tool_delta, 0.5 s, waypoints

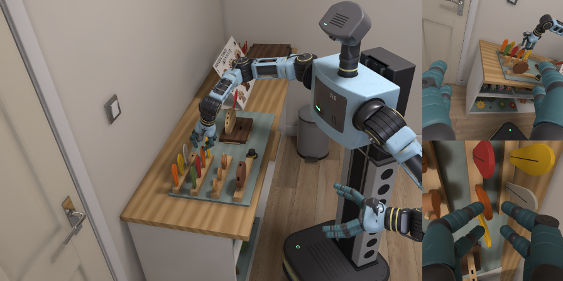R -134 958 1314, -27 94 20, -92 -31 22, 20, tips 19 -18 131, 19 18 131, -19 18 131, -19 -19 131. L 261 803 743, -83 23 50, 41 -35 84, 112, tips 19 66 131, 19 -66 131, -19 -66 131, -19 66 131. Base. Camera 1125, -6 58 81, 100 10 0

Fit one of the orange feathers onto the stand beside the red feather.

R505487541500500500485t500507500i500491500m500491500r500507500 L500500500500500500500 B500500500
